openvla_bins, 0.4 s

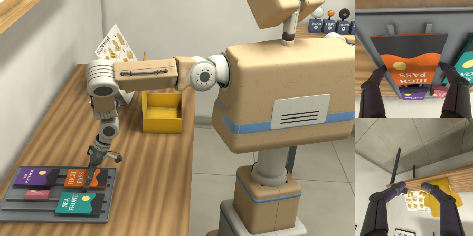R 431 -126 1974, -55 47 69, -58 38 -72, 36, tips 0 -26 146, 0 26 147. L -325 218 1687, -40 81 44, 4 49 -87, 117, tips 0 67 146, 0 -66 147. Base. Camera 1048, 3 -87 -49

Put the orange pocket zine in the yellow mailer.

128 128 128 128 128 128 73 128 128 128 128 128 128 128 128 128 128 128 128 201 128 123 129 128 134 129 128 128 128
